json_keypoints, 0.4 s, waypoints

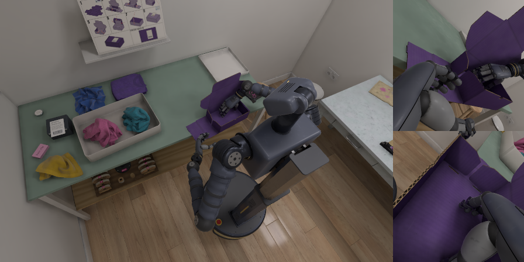R 462 -122 816, 1 2 -100, -8 100 2, 96, tips 16 -7 123, 21 105 124, 4 105 126, -13 107 122, -28 104 102. L 310 120 865, 7 -99 -11, -100 -8 4, 60, tips 15 -9 125, 21 -84 125, 4 -85 125, -13 -85 122, -27 -88 110. Base. Camera -191 564 2001, 44 -29 -85, -47 -88 6
{"right": {"points": [460.5, -124.6, 935.9, 466.8, -179.6, 814.7, 457.2, -64.0, 817.3], "thumb": [15.8, -6.9, 123.2], "index": [20.8, 105.5, 124.3], "middle": [4.4, 105.2, 125.7], "ring": [-12.8, 106.5, 121.8], "little": [-28.3, 104.4, 102.2]}, "left": {"points": [301.1, 238.5, 878.1, 270.1, 116.4, 866.9, 349.8, 122.7, 863.4], "thumb": [14.5, -9.4, 124.5], "index": [20.8, -84.5, 125.4], "middle": [3.9, -84.5, 125.4], "ring": [-12.8, -85.0, 121.8], "little": [-27.3, -88.1, 109.5]}, "base": [0.0, 0.0, 0.000]}

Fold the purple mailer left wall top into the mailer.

{"right": {"points": [460.6, -122.5, 922.3, 464.9, -181.4, 802.9, 456.2, -65.7, 801.8], "thumb": [15.0, -7.4, 123.3], "index": [21.2, 106.8, 124.2], "middle": [3.1, 109.3, 125.9], "ring": [-12.7, 105.9, 121.8], "little": [-28.4, 104.2, 102.3]}, "left": {"points": [275.7, 249.9, 788.2, 244.9, 127.5, 799.6, 326.3, 133.7, 792.8], "thumb": [14.7, -9.0, 124.5], "index": [20.8, -84.7, 125.3], "middle": [4.0, -84.9, 125.4], "ring": [-12.8, -86.2, 121.8], "little": [-27.2, -87.5, 109.7]}}
